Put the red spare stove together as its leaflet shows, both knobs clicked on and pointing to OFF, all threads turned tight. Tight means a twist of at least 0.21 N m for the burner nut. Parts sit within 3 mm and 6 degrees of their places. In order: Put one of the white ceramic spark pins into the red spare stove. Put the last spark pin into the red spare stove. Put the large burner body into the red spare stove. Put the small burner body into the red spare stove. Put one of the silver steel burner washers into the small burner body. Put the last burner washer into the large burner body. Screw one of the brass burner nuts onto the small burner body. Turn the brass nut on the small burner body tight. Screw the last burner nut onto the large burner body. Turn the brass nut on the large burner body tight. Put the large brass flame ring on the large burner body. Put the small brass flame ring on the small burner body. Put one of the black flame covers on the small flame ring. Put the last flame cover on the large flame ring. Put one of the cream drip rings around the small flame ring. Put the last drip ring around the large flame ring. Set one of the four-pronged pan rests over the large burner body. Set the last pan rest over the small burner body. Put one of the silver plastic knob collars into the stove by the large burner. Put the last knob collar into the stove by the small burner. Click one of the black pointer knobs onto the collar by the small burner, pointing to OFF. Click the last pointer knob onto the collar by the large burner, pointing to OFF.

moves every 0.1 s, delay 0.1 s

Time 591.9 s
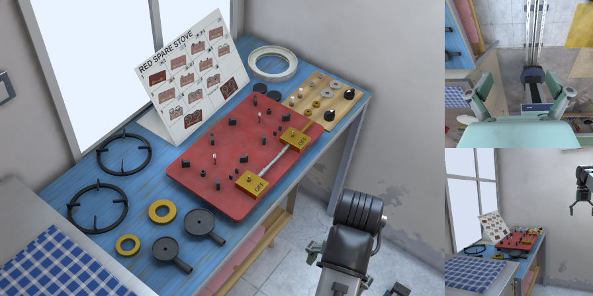C549 R552727361500600500578500438096e544681340

hold
B501500501
B504500502
B509500504
B514500507
B518499509
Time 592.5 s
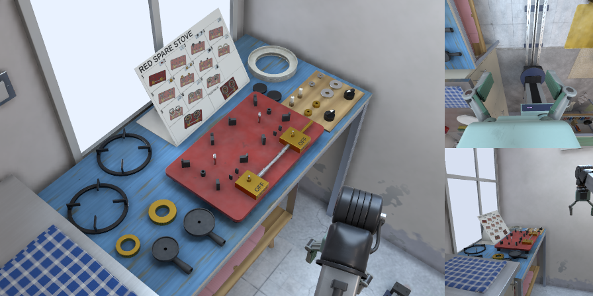C549 R552727363500600500579500438096e544681342

B522499511
B527500513
B531499515
B535498517
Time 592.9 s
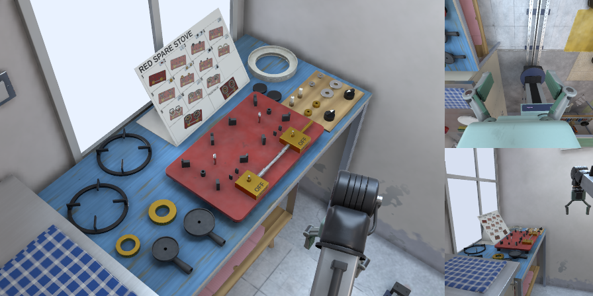C549 R552727373500600500581500441096e545681351

B539497519
B543496521
B546496522
B550495524
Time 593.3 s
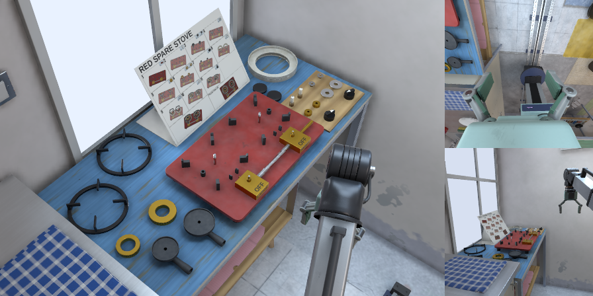C549 R553727389500600500584500446096e547681367

B554493526
B557492527
B559490528
B562488530
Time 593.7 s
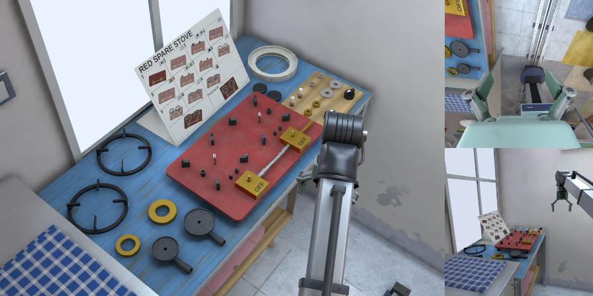C549 R553727411500600500588500452096e549681388

B565487531
B567485532
B568482533
B569480533
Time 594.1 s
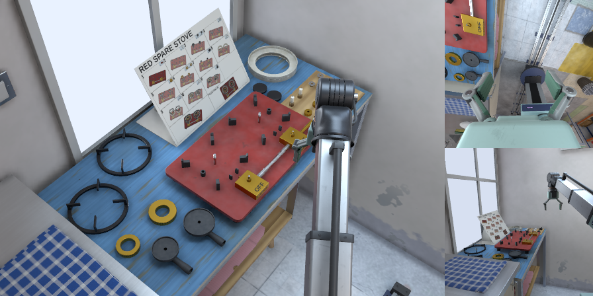C549 R553727436500600500592500460096e551681413

B570478534
B570476534
B570474534
B570472534
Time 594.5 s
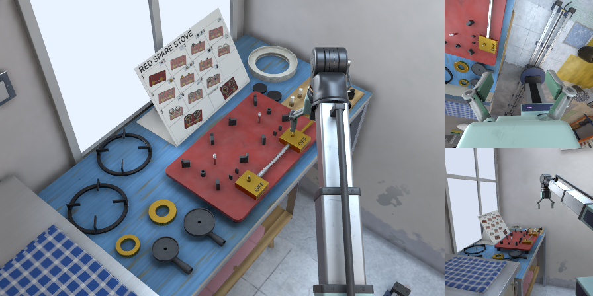C549 R554727458500600500595500469096e554681439

B569471535
B568469535
B566467534
B565466533
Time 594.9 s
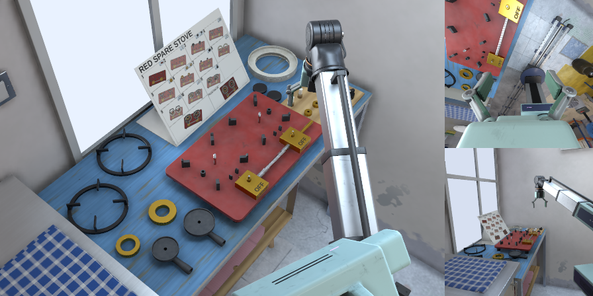C549 R555727486500600500598500480096e557681464

B563465533
B560464533
B557464532
B554464530
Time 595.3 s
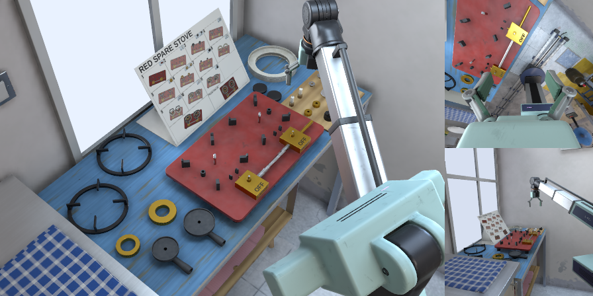C549 R556727508500600500600500490096e560681486

B551464529
B548465528
B545466527
B541467525
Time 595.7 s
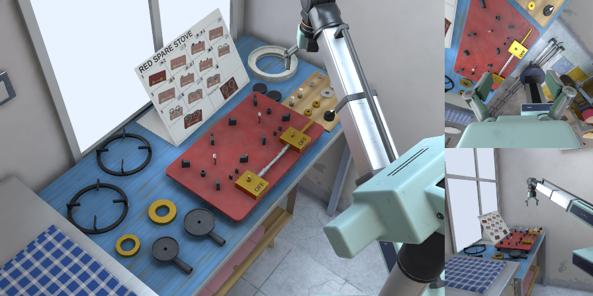C549 R557727525500600500600500499096e563681503

B537469523
B534471522
B531472520
B528474518
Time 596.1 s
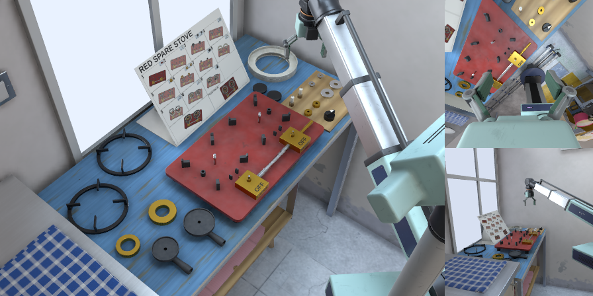C549 R557727538500600500600500506096e565681516

B524477516
B521479515
B518482513
B514485510
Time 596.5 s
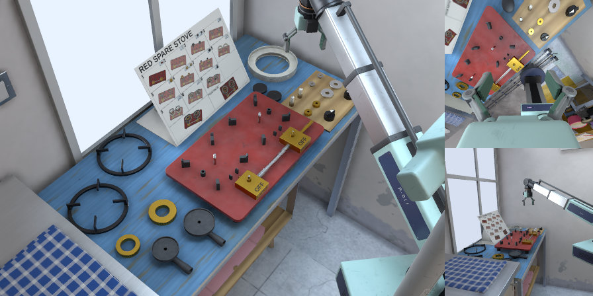C549 R558727546500600500599500511096e567681525

B511489508
B508492506
B505495503
hold
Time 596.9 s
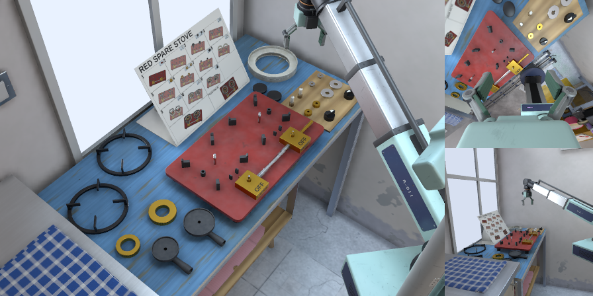C549 R558727550500600500599500514096e568681529

hold
hold
hold
hold
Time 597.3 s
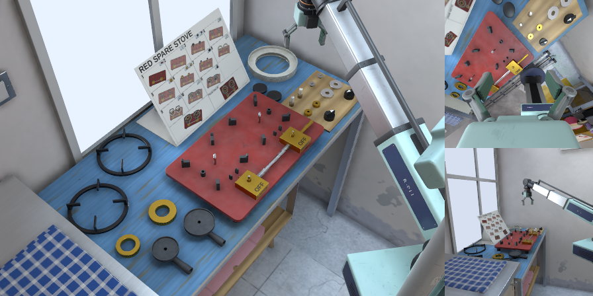C549 R558727550500600500599500514096e568681529

R502510505500500500494
R503521510500500500483
R506535518
R507544523500500500476
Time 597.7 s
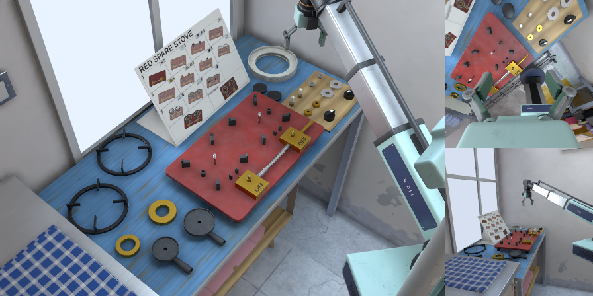C549 R558730551500600500599500514092e568683531

R509551527
R509555528500500500487
R509555528
R509556529500500500487
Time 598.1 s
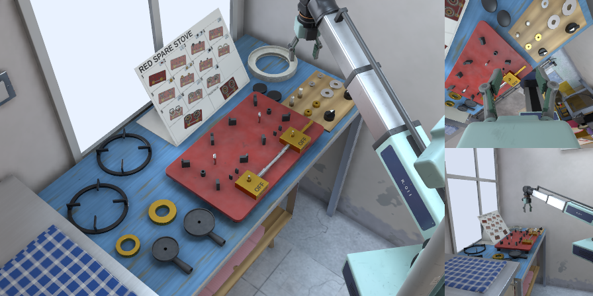C549 R561746560500600500599500514058e571698538

R509556529
R509556529501500500489
R509554527
R509550526501500500494
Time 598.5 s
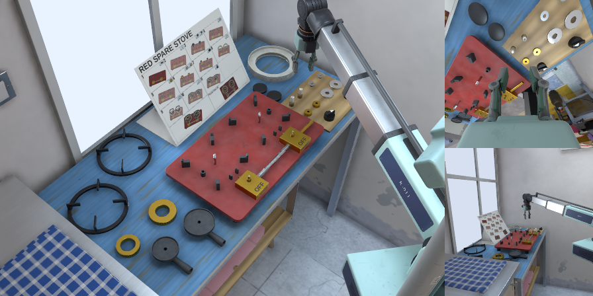C549 R564766570500600499599500514035e573715547

R507542522
R505532516
R503519509
R502508504
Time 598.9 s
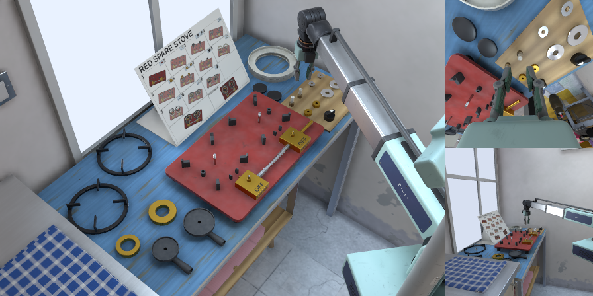C549 R567781578500600500599500514029e575728554

hold
hold
hold
R500511500
R500521499
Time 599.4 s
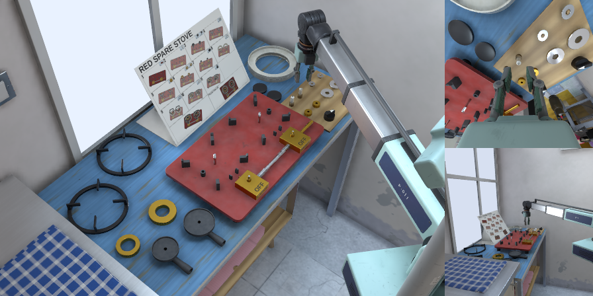C549 R567783579500600500599500514029e576730555

R500529499
R500529499
R500526500
R500524500
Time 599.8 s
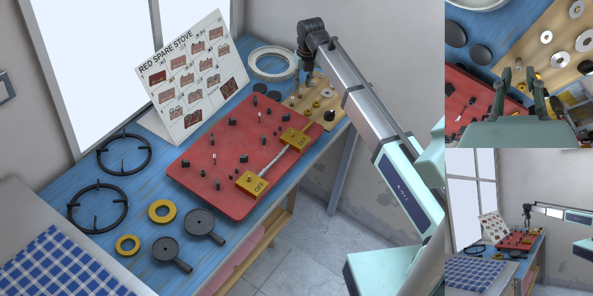C549 R567791578500600500599500514029e576737555

R500516500
hold
hold
hold
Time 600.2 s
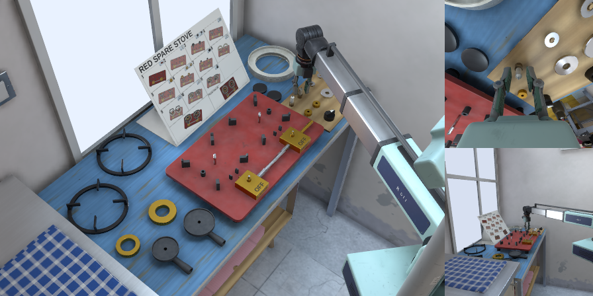C549 R567798578500600500599500514029e576742555

R500500500500500500471
hold
hold
hold
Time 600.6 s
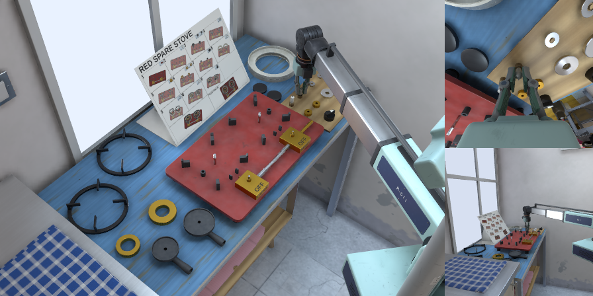C549 R567798578500600500599500514011e576742555

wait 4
R500491500
R500482500
R499472499
R497466497
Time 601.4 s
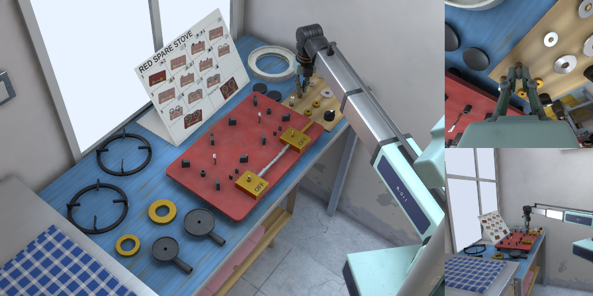C549 R567795578500600500599500514011e576740555

R490458491
R482455483
R471460472
R463472463
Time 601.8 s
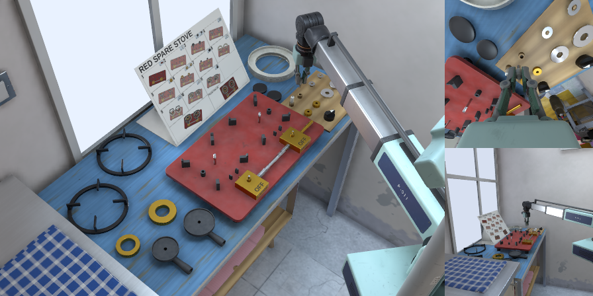C549 R565782576500600500599500514011e573729553

R457485457
R455494456
R455499456
R458502459
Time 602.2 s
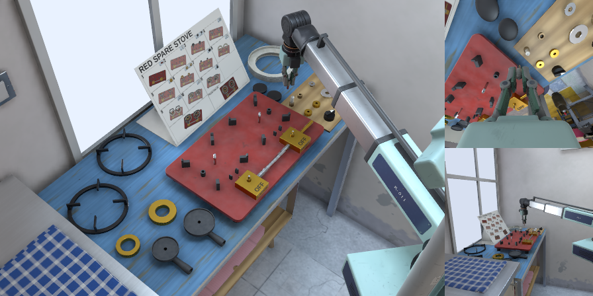C549 R551775563500600501599500514011e561722540

R465505466
R475508475
R485507485
hold
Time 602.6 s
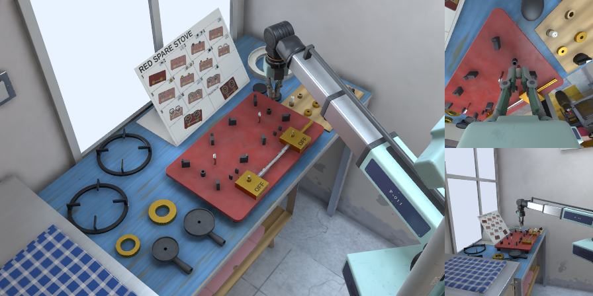C549 R538776550500600501599500514011e551724529

hold
hold
hold
R501508500
R501515500
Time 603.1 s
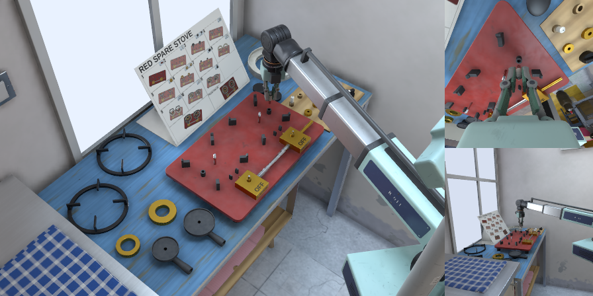C549 R536777549500600500599500514011e549725527

R500520500
R500518500
R500514500
R500510500
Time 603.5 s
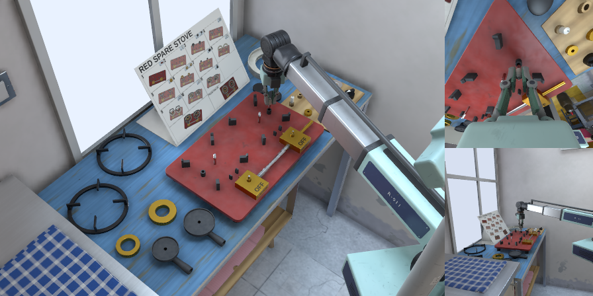C549 R536783549500600500599500514011e549729527

R500509500
R500510500
R500510500
R500510500
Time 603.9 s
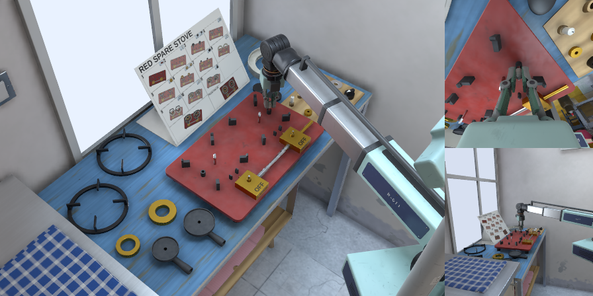C549 R536786549500600500599500514011e549732527

R500507500
hold
hold
R500501500499500500513
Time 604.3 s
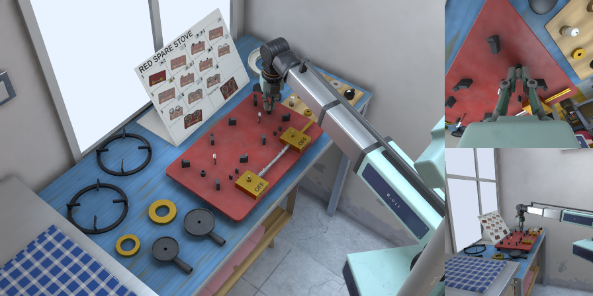C549 R536789549500600500599500514011e549735527

hold
hold
hold
hold
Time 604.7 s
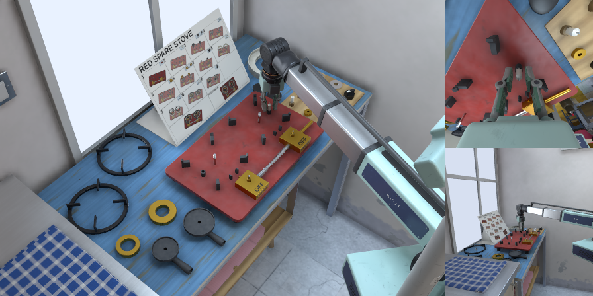C549 R536789549500600499599500514024e549735528

hold
R500489500
R501479501
R508472507500498500500
R516473515500496500503
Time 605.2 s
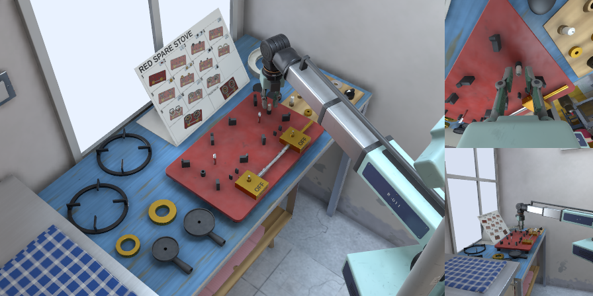C549 R537785549500600500599500514024e550732528

R529480526500493500500
R539489534500491500505
R545499539500490500500
R544505538500490500500
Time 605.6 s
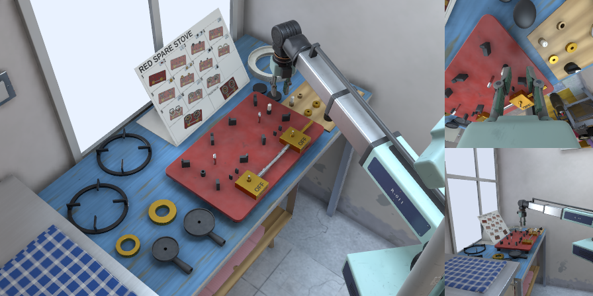C549 R547778558500600499597500522029e557726534

R534512530501493500500
R523516520501495500500
R511514510
R505507504
